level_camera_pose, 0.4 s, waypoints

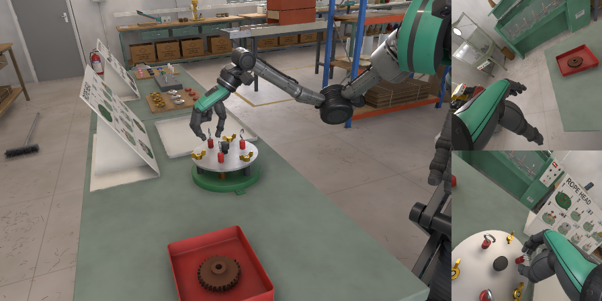R -65 360 806, -1 100 0, -97 -1 -22, 26, tips 15 26 124, 23 67 125, 6 67 125, -10 39 64, -21 39 58. L 278 205 339, 0 100 0, 77 0 63, 96, tips 15 12 123, 21 -106 124, 4 -106 125, -13 -107 122, -28 -104 102. Camera 468, -3 46 89, 100 6 0
R484590452499600500403499478026t500500500i500500500m500500500r500500500l500500500 L570551335500600500577500563096t500500500i500500500m500500500r500500500l500500500

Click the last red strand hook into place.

R486577453493600499403493478039t500492500i500508500m500508500r500501501
